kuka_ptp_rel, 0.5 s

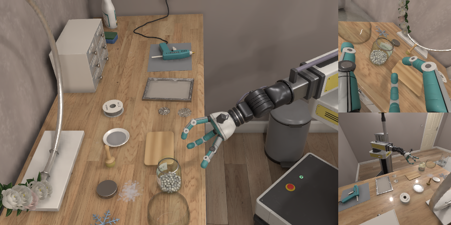R joints -78 14 50 -25 -22 117, 241 708 110, 35 87 -34, 93 -37 0, 87, tips 0 -98 139, 25 14 146, -25 14 146. Torso joints 624. Camera -367 1261 939, 60 -47 -65, -66 -75 -6

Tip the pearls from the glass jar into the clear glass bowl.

PTP_REL {A1 -0.02, A2 0.2, A3 0.1, A4 -0.32, A5 0.24, A6 0.29}
GRIP(86.9)
SET_torso({t1 -43.8})
